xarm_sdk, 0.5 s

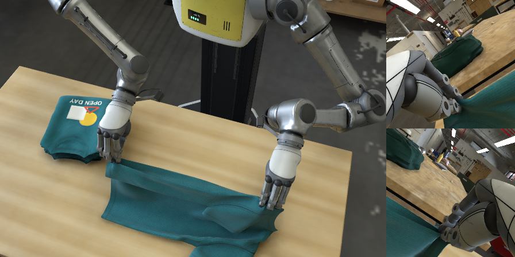R 670 -31 989, 46 6 -88, 88 11 47, 0, tips 17 44 134, 25 51 135, 7 54 136, -11 51 131. L 618 380 990, 48 6 -88, -87 -12 -48, 0, tips 17 -42 135, 26 -55 136, 6 -54 137, -11 -51 131. Base. Camera 1109 414 1908, -54 -26 -80, -43 90 0
right.set_servo_cartesian([670.2, -31.2, 988.9, 152.0, -0.2, 97.4])
right.set_gripper_position(0)
right.move_thumb(17.4, 43.8, 134.1)
right.move_index(25.4, 51.4, 134.8)
right.move_middle(6.7, 53.6, 136.4)
right.move_ring(-11.2, 51.1, 131.3)
left.set_servo_cartesian([617.9, 380.2, 989.8, -151.4, -0.4, -82.6])
left.set_gripper_position(0)
left.move_thumb(17.1, -42.4, 135.0)
left.move_index(26.4, -54.9, 136.0)
left.move_middle(5.6, -54.4, 137.0)
left.move_ring(-11.0, -51.2, 131.5)
base.move(0.0, 0.0, 0.0)

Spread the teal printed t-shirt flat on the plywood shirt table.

right.set_servo_cartesian([626.0, -36.7, 943.8, 153.9, 0.0, 97.5])
right.set_gripper_position(2)
right.move_thumb(22.3, 82.1, 113.1)
right.move_index(17.6, 29.8, 123.5)
right.move_middle(5.1, 39.1, 128.2)
right.move_ring(-11.1, 51.1, 131.7)
left.set_servo_cartesian([573.2, 374.2, 944.2, -153.5, -0.1, -82.5])
left.move_thumb(23.1, -85.4, 112.0)
left.move_index(18.2, -29.9, 124.0)
left.move_middle(5.0, -40.0, 128.6)
left.move_ring(-11.0, -51.4, 131.6)
